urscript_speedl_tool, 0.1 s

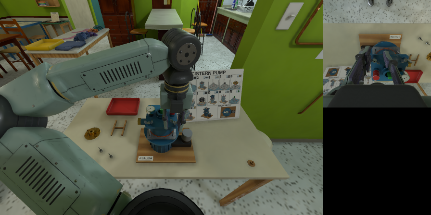R 39 335 276, 1 100 0, -100 1 1, 34. Base. Head 0 43. Camera 593, 0 68 73, 100 0 0

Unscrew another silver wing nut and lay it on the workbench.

speedl(in_tool([-0.037, -0.029, 0.012, -0.04, 0.07, 1.09]), a=5)
rq_move(193)
set_base([0.000, 0.000, 0.00])
set_head([0.00, 0.00])
